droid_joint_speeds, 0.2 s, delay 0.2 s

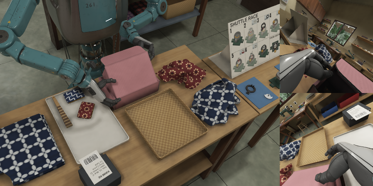R joints 61 50 -69 94 83 -40 85, 541 -129 137, -8 90 -42, 79 -20 -58, 66, tips 15 6 124, 21 87 125, 4 87 125. L joints 14 34 -69 122 -60 -79 164, 421 109 121, 83 -51 -24, -53 -85 -5, 2, tips 17 -36 125, 23 -54 127, 4 -52 124. Torso joints 325. Base. Camera 1192 -489 1012, -51 39 -76, 53 84 7

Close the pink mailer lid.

[0.14, -0.81, 0.02, -1.13, 0.48, -0.66, -0.63, 0.31, 0.000, 0.000, 0.000, 0.000, 0.000, 0.000, 0.000, 0.000, 0.000, 0.00, 0.00, 0.00, 0.00, 0.00, 0.00, 0.00, 1.00, 0.000, 0.000, 0.000, 0.000, 0.000, 0.000, 0.000, 0.000, 0.000, 0.000, 0.000, 0.000, 0.00]
